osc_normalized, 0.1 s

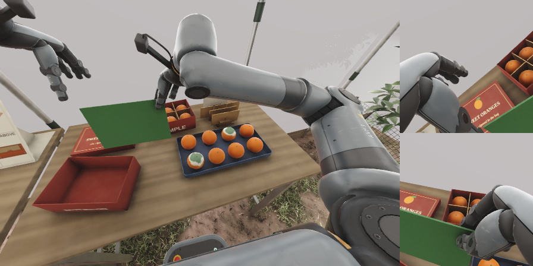R 498 39 263, -9 49 -87, 99 -2 -12, 0, tips 17 39 123, 24 53 125, 6 53 124, -13 42 56. L 519 240 339, 0 0 -100, -100 0 0, 96, tips 17 13 122, 29 -106 123, 6 -107 125, -18 -107 121. Base. Head -12 47. Camera 128 -16 503, 67 -14 -73, -20 -98 0

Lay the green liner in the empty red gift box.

[-0.081, 0.123, -0.014, -0.002, 0.006, -0.008, 1.00, 0.000, 0.000, 0.000, 0.000, 0.000, 0.000, 0.000, 0.000, 0.000, 0.000, 0.000, 0.000, 0.000, 0.000, 0.000, 0.000, 0.000, 0.000, -1.00, 0.000, 0.000, 0.000, 0.000, 0.000, 0.000, 0.000, 0.000, 0.000, 0.000, 0.000, 0.000, 0.000, 0.000, 0.000, 0.000, 0.000]
